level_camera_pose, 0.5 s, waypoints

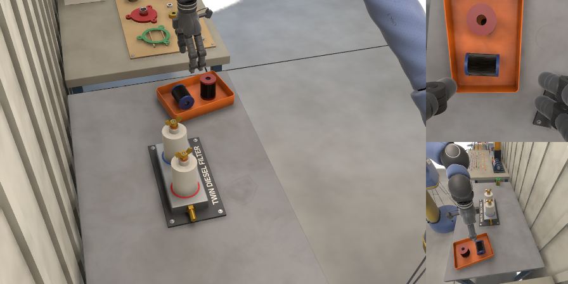R -70 971 1397, 1 100 0, 42 -1 -91, 92, tips 0 -58 177, 15 56 178, -15 56 178. Base. Camera 1164, 1 70 72, 100 -1 0
R482743599501600500542499409092t500500500i500500500m500500500 B500500500

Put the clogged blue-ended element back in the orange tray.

done
